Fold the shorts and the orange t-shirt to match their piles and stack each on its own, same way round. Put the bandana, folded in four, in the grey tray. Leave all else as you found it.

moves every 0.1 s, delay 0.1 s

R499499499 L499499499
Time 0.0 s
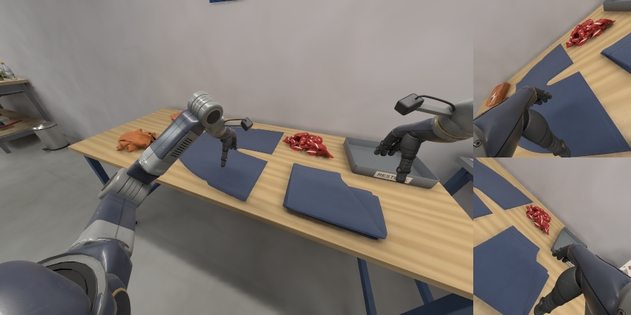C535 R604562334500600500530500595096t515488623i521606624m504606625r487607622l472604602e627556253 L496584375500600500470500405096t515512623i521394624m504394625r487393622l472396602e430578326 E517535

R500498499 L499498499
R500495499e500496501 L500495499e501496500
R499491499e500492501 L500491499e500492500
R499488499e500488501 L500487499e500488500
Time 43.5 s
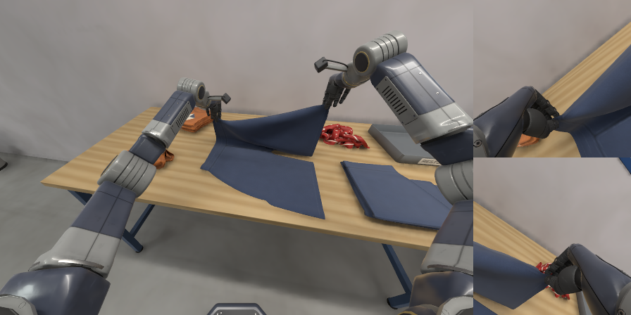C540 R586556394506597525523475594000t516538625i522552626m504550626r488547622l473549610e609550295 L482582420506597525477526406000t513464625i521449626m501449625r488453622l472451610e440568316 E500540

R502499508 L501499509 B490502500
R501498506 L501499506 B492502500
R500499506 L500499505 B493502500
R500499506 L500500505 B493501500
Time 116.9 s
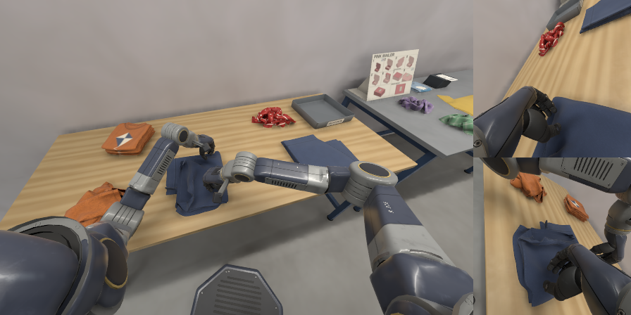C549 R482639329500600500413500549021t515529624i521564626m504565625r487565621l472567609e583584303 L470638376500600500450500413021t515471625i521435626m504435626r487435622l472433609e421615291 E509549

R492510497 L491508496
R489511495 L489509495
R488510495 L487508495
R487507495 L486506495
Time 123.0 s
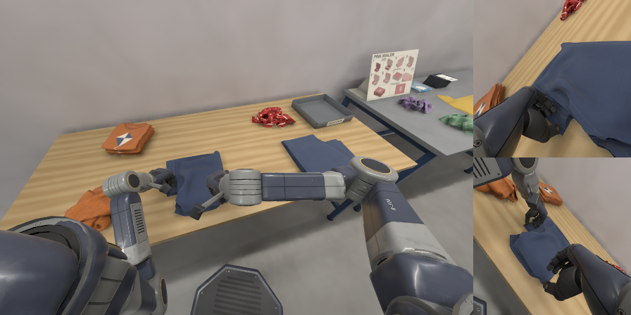C549 R488622314500600500442500581021t515529624i521564626m504565625r487566621l472567609e581581305 L433647337499600501484500401021t515471625i521435626m504435626r487435622l472433609e447635249 E509549

L504493487
L503492490
L502493493
hold
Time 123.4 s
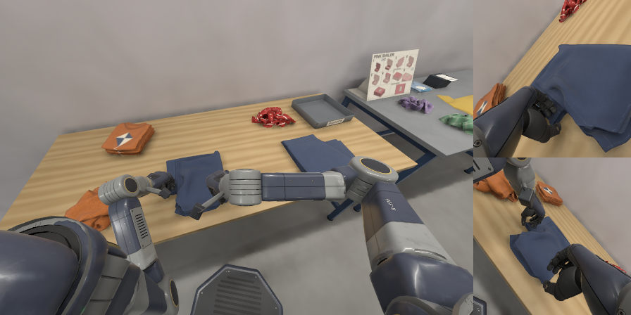C549 R488622314500600500442500581021t515529624i521564626m504565625r487566621l472567609e581581305 L434644332499600500483500401021t515471625i521435626m504435626r487435622l472433609e454635248 E509549

L501498498
hold
hold
R502500498500504500500t500496500i500504500m500503500r500503500l500503500 L502495503500502500500t500504500i500497500m500497500r500497500l500497500
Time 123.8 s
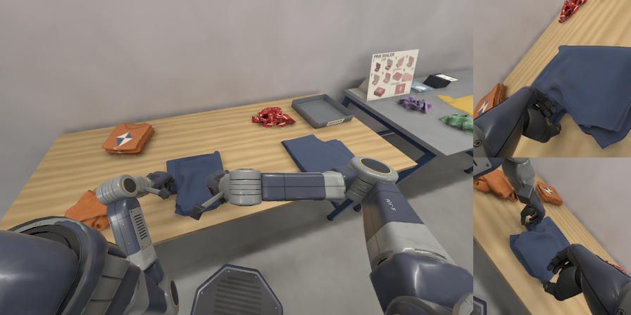C549 R488622314500600500442500581021t515529624i521564626m504565625r487566621l472567609e581581305 L435643331499600500483500401021t515471625i521435626m504435626r487435622l472433609e454635248 E509549

R505499497500508500500t500488500i500512500m500512500r500512500l500512500 L505491507500505500500t500512500i500488500m500489500r500489500l500489500
R507499497500512500500 L508486511500507500500m500489500r500489500l500489500
R508500497500516500500m500507500 L511482514500509499500
R508500497500517500500 L512482516500510500500
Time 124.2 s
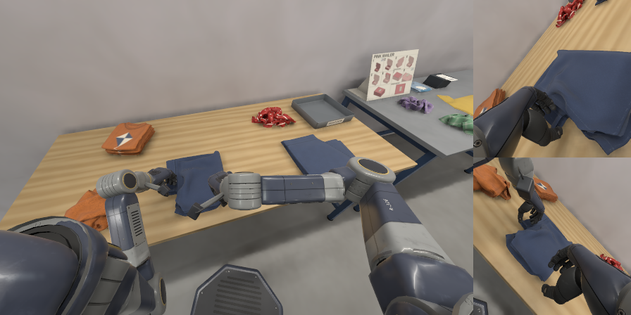C549 R490622314499600500451500587040t515520625i521574626m504575625r487575621l472577610e580582305 L437640334499600500477500403040t515480625i521426626m504426626r487426622l472423609e443634250 E509549

R508499498500517500500 L513484516500511500500
R507499499500517500500e487500503 L514487517501511499500
R505500499500517499500e485500504 L514490518501511500500
R504500501500517499500e484502503 L515494519500512500500
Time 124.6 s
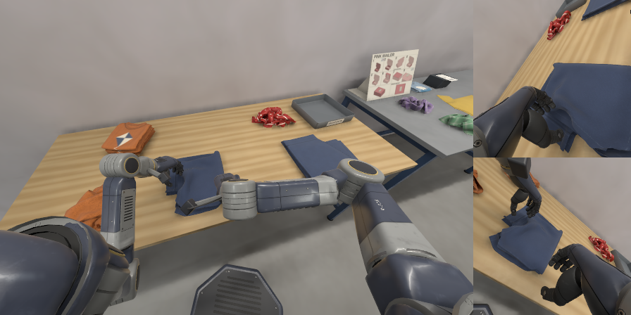C549 R493622313499600500475500597044t515517624i521576626m504576625r487577621l472579609e576584306 L442633342500600500462500408044t515483625i521423626m504423626r487423622l472421609e426629259 E509549

R503501502499517500500e484504501 L516496520499514500500
R502502504499517500500 L517496522500515501500
R502502505499517500500e486497503 L518496524500515501500
R502502506499517500500e488488506 L519497524500515500500
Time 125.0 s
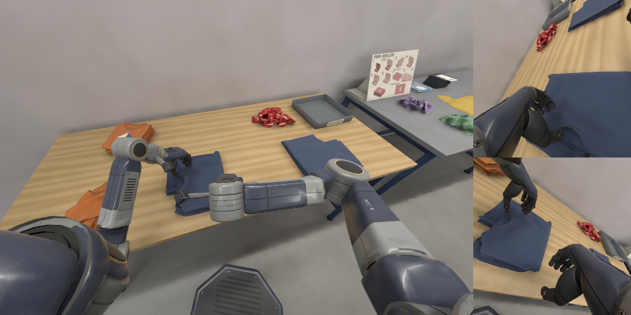C549 R494623315499600499501501600044t515517624i521576626m504576625r487577621l472579609e569585306 L449631351498600499443498418044t515483625i521423626m504423626r487423622l472421609e417623270 E509549

R501503507499517500500e489486506 L519497524500515500500
R500504508499517500500e488487505 L519497523500515501500
R500504508499517500500e488487505 L519497522500515501500
R500504509499517500500e488488504 L519498521500515501500
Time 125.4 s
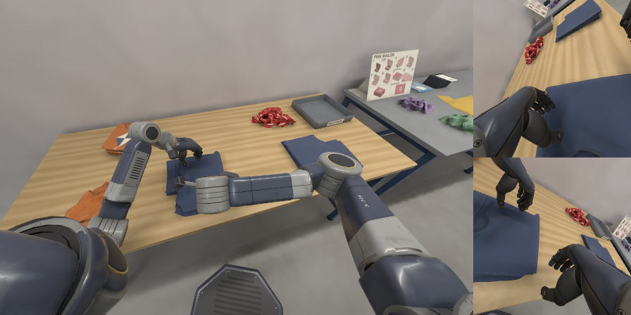C549 R494625318499600497527503596044t515517624i521576626m504576625r487577621l472579609e564581308 L457631362497600498426497433044t515483625i521423626m504423626r487423622l472421609e414615284 E509549

R499504509499517501500e487489503 L519498520499515501500
R499505509499517501500e488488503 L518498518499515501500
R499506508499516501500e487490502 L518499516500514501500
R498506509498516501500e489489502 L518501514500513501500
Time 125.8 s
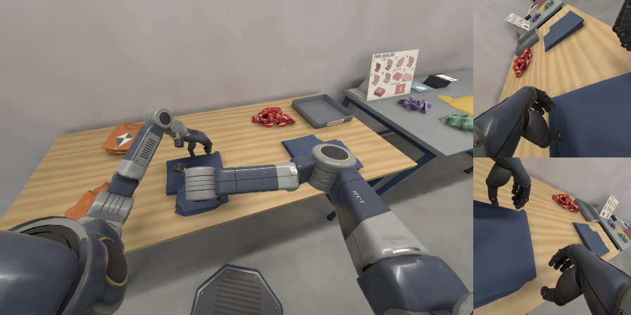C549 R494627322497600496551505586044t515517624i521576626m504576625r487577621l472579609e558575310 L465630371495600497413494452044t515483625i521423626m504423626r487423622l472421609e416606297 E509549

R498508508498517501500e487492501 L517503513500512501500
R497510509499517501500e486494500 L516505512500511501500
R496511510499517501500e486493500 L516508511500511502500
R496513510499517502500e486494500 L516511509500511502500
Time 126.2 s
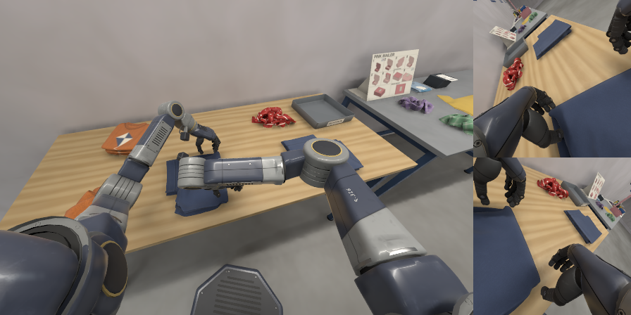C549 R492631326495600495571508570044t515517624i521576626m504576625r487577621l472579609e552572310 L472632378493600497405493469044t515483625i521423626m504423626r487423622l472421609e422600306 E509549

R496513510499516502500e486500499 L515511508500511502500
R496510509499513501500e489507497 L512509506500509501500
R497508505500509501500e492508497 L509506504501506501500
R499504502500505501500e496502499 L505503501
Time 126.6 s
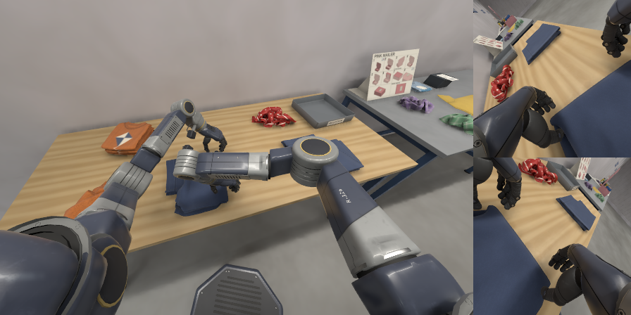C549 R490636331491599494585510551044t515517624i521576626m504576625r487577621l472579609e546571309 L478636382490599498402490485044t515483625i521423626m504423626r487423622l472421609e428596312 E509549

Re498500500 L502500499500501500500
hold
hold
R502503499 L501503498
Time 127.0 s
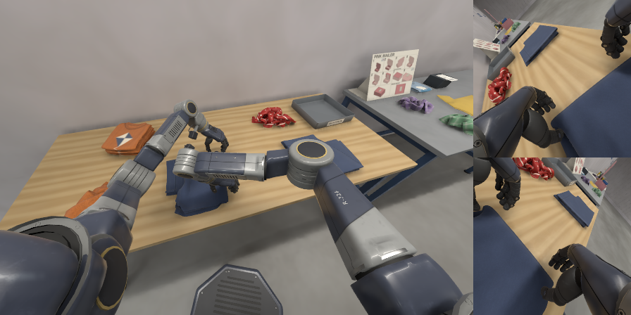C549 R489637332490599495587511547044t515517624i521576626m504576625r487577621l472579609e545572309 L479637382490599499401490487044t515483625i521423626m504423626r487423622l472421609e430596313 E509549

R502506498 L501506498
R502510497 L502510497
R502513497 L503512497
R503514498 L503514497
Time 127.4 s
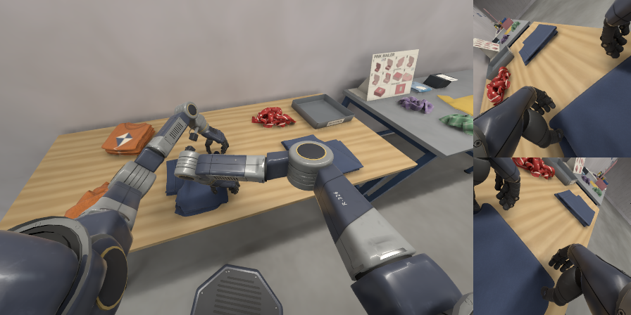C549 R490640332490599495587511547044t515517624i521576626m504576625r487577621l472579609e546574309 L479640382490599499401490487044t515483625i521423626m504423626r487423622l472421609e430597312 E509549

R503513498 L503513497
R503511498 L502510497
R502507498 L502507498
R501503498 L501503498
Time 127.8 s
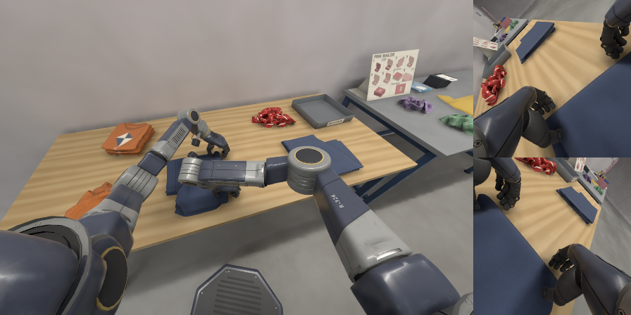C549 R490646331490599494587511547044t515517624i521576626m504576625r487577621l472579609e546577308 L480646381490599499401490487044t515483625i521423626m504423626r487423622l472421609e431599311 E509549

hold
hold
hold
L501500499
R501501499 L501501499
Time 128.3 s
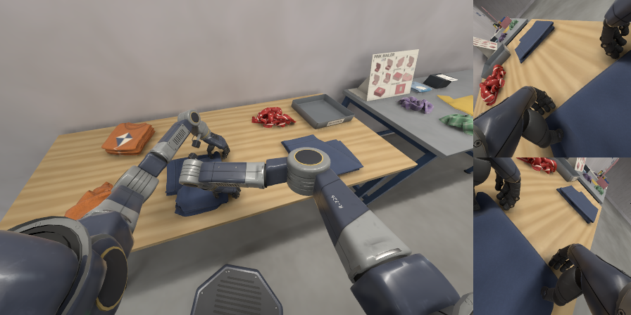C549 R491647331490599495587511547044t515517624i521576626m504576625r487577621l472579609e546578308 L480647381490599499401490487044t515483625i521423626m504423626r487423622l472421609e431600311 E509549

hold
L500501499
R500500499
R500501499 L501501498t500501500
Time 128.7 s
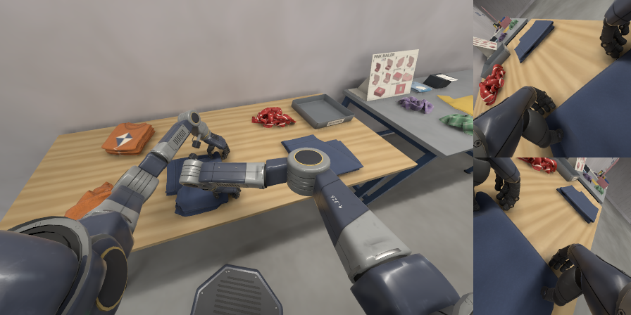C549 R491647331490599495587511547044t515517624i521576626m504576625r487577621l472579609e546578308 L480648381490599499401490487044t515483625i521423626m504423626r487423622l472421609e431600311 E509549

L501501498
R501501499
L500501499
R501501499
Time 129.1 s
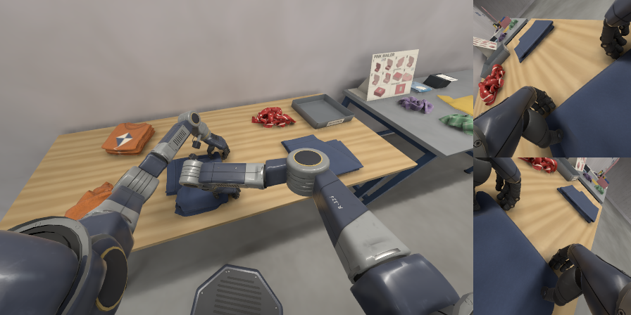C549 R490648331490599495587511547044t515517624i521576626m504576625r487577621l472579609e546578308 L480648381490599499401490487045t515483625i521423626m504423626r487423622l472421609e431600311 E509549

L501501499
hold
Lt501501500
Rt501499500
Lt501500500
R500500499 Lt501500500
R500501499t500499500 L500501498
R500502499
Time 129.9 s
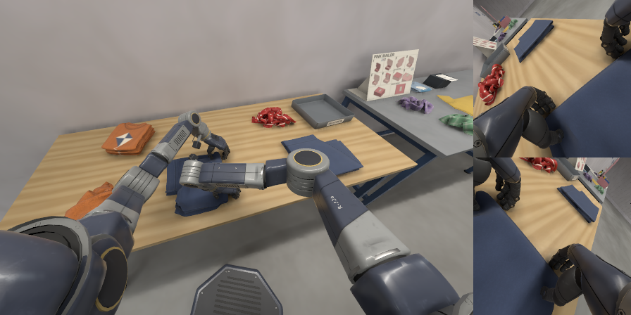C549 R490648331490599495587511547045t515517624i521576626m504576625r487577621l472579609e546578308 L480648381489599499401489487045t515483624i521423626m504423626r487423622l472421609e431600311 E509549

L500502499
L500502499
R501502499i501501499
hold
hold
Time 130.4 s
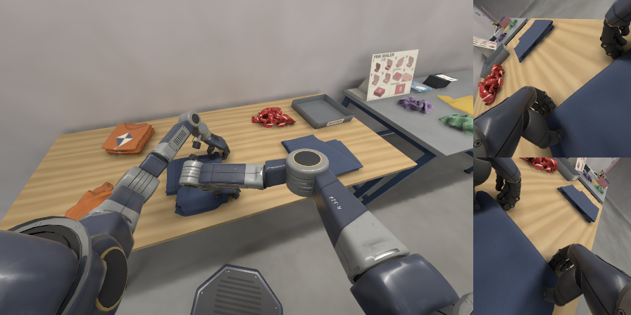C549 R490648331490599495587511547044t515517624i521576625m504576625r487577621l472579609e546579308 L480648382490599499401489487045t515483624i521423625m504423626r487423622l472421609e431600311 E509549

Li501500500
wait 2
R500501498t500505500i500496500m500495500r500495500l501495500 Lt501495500i500505500m500506500r500505500l500505500
R499501498 L499502498t500495500
R498501498m500495500r500495500l500496500 L498501498t500495500i500505500m500506500r500505500l500505500
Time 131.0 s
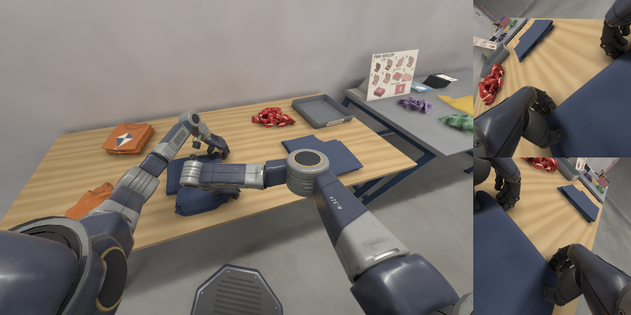C549 R490648331490599495587511547041t515518624i522575625m504574625r487575621l473576609e546579308 L480648382489599499401489487041t515482624i521426626m504427626r487426622l472424609e431600311 E509549

R499501498t500504500i500497501m500495500r500495500l500496500 L498501498t500495500i500505500m500506500r500505500l500505500
R499502498t500504500i500497501m500495500r500495500l500496500 L498502499i500505500m500506500r500505500l500505500
R499502498t500504500i500496500m500495500r500495500l500495500 L498502499t501495500i500506500m500506500r500505500l500505500
R499502498t500504500i500494500m500495500r500495500l500495500 L498502498t501495500i500506500m500506500r500506500l500505500
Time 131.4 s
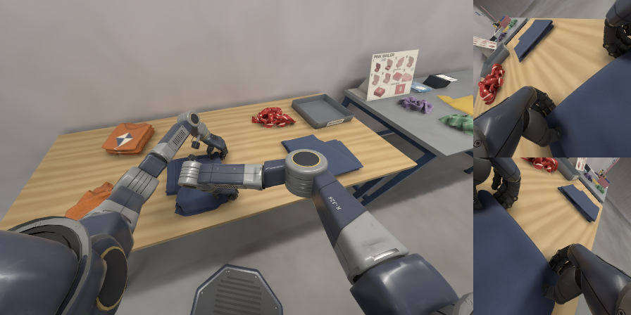C549 R489648331490599495587511547032t515522624i521571626m504567625r487568621l473571609e545579308 L479648382489599499401489487031t514479624i521432626m504434626r487432622l472430609e431600311 E509549

R499502497t500504500i500494500m500495500r500495500l500495500 L497502498t501494500i500506500m500507500r500506500l500505500
R498501497t500504500i499494500m500495500r500495500l500495500 Lt500494499i500507499m500507499r500506500l500505500
R498502497t500505500i499493500m500495500r500495500l500494500 L497502499t500493500i500507500m500507499r500506500l500505500
R498502497t500505500i500492499m500494500r500495500l500494500 L497502498t500498500i499507500m500507499r500506500l501505500
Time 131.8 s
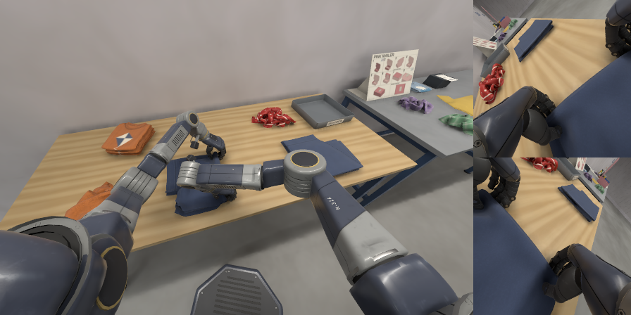C549 R488648330490599495587511547024t515525624i521566626m504562626r487562621l472564609e544579308 L478648381489599499401489487022t515476625i522438626m504440626r487439622l472437609e430600311 E509549

R498502497t500505500i500491499m500494499r500495500l500494500 L497502498i499507499m500507499r500506500l501505500
R498502497t500506500i500491499m500494499r500495500l500494500 L496503499i500509499m500507499r500506499l500505500
R498502497t500507499i500492499m500494499r500495500l500494500 L496502499i500509499m501508499r500507499l500505500
R497502496t500502499i500498499m500494499r500495500l500494500 L495502499i500503499m501508499r500506499l500505500
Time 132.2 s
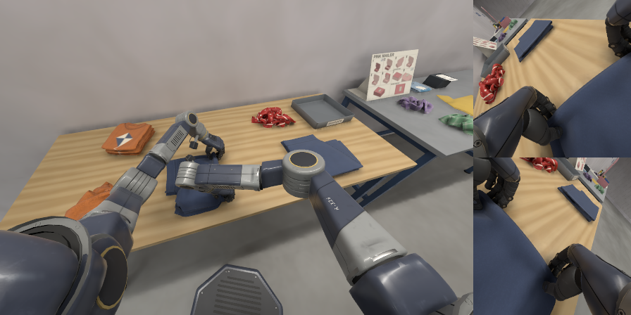C549 R488648330490599495587511547017t515528625i521560627m504558626r487556622l472557610e543579308 L477648381490599499401490487019t515478625i522443627m503445627r487446622l472443609e430601311 E509549

R497502496m500493499r500495500l500494500 Lt500493499i499504498m500506498r500506500l500506500
R498502497m500494499r500495500l501495500 L496502499t501477494i499513495m500506496l500506500
R498502497m500493499r500495500 L496502499t503462487i498522492m501510494
R498502496t500508498i499494498m500496498r501500500l500502499 Lt505455480i497526488m502512493
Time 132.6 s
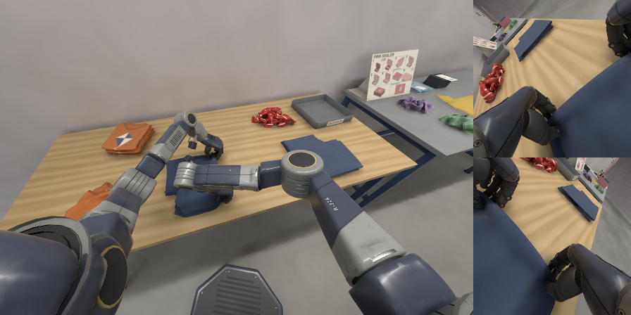C549 R487648330490599495587511547015t516528624i521561626m504554627r487549622l472550610e542579308 L476648381490599499401490487010t516473624i522446626m503449626r487452622l472450609e429601310 E509549

Rt502524492i499486495m501493495r500501500 L498503499
Rt504537484i499479491m501489493l500502500 Li497526487m499513493
Rt504537481i499479490m501487493 L498503500t503462480
Rt504533483i498480491r500499500 Lt503461480i496527487m496514493
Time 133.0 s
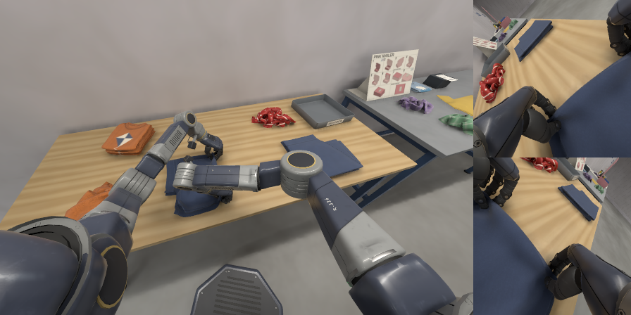C549 R486648329490599495587511547003t517537622i523556624m504553626r487550622l472552609e542579308 L476648381490599499401490487004t518467623i522447626m509449626r487451623l472451609e429601310 E509549

Rt504533483m501486493l500499500
Ri500479491m500485493r500498500l500498500 L498503499m497515492
Rt503533483i502479491r500498499 Lt503460480i496527486m498515492
Rt502534482i500479490m497484492r501497499l500498500
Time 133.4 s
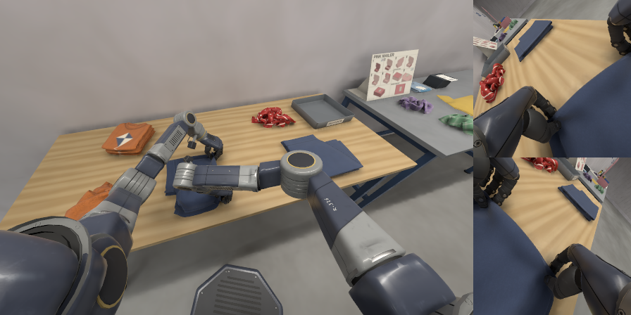C549 R486648329490599495587511547002t519538622i522555625m509554627r487549622l472550609e542579308 L476648381490599499401490487004t517468624i522448626m506449626r487451623l472451609e429601310 E509549

Rm495483492 Lm500516492
R499499499i497478490 L498501500t504459479m501515492
R500495499t502535481r500499500 L498497499
R500489499501500499500i498477489m497483491 L499491499
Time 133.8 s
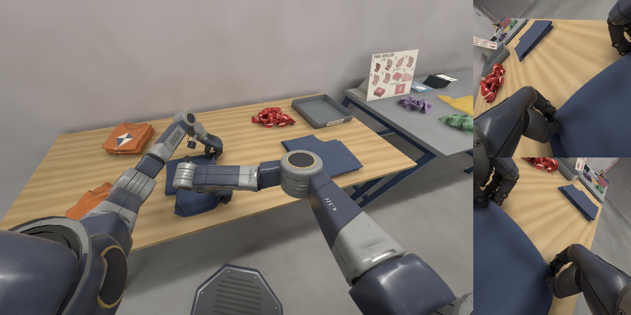C549 R486648329490599495587511547001t520538623i522555625m508553627r488548622l472549609e542579308 L476647381490599499401490487004t517468624i522449626m504450626r487451623l472451609e429601310 E509549

R499484499501500498500 L499485499501500499500
R498481498501500497500t501536480m498483491 L498481499501500497500
R497480497502500497500i498477489 L497479498501500496500
R496480496503500496500t501537480i498476489m501483491 L495480498501500496500
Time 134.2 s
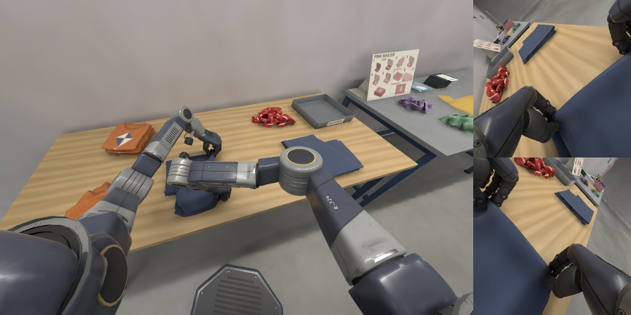C549 R486641329494600496588508548000t519538623i521555626m503551627r487547622l472549609e541576307 L475641381492600499401492487003t517467624i522449626m504450626r487451623l472451609e428600310 E509549

R494481496502500495500e485484499 L494481497501500496500
R494484496502500496500t502537480i499475488e485482499 L494484497500500496500
R495487497502500497500e489486498 L495487498500500497500
R498492498t501537479i498474488e494490499 L497492499
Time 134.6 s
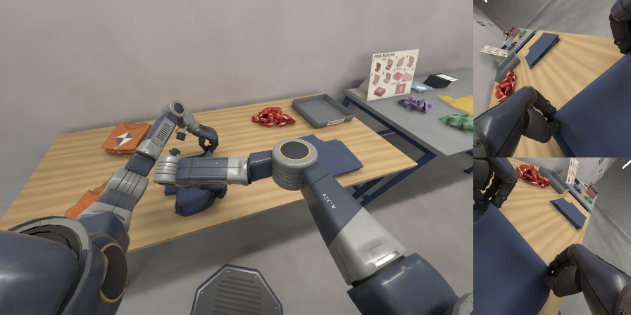C549 R483633328500600500588501548000t520538623i520556626m504550627r488547622l472549609e536570307 L473634380499600500401499487003t517467624i522449626m504450626r487451623l472451609e425599309 E509549

R500497498e497495500
Re499501500
Rt501538479i497474487
hold
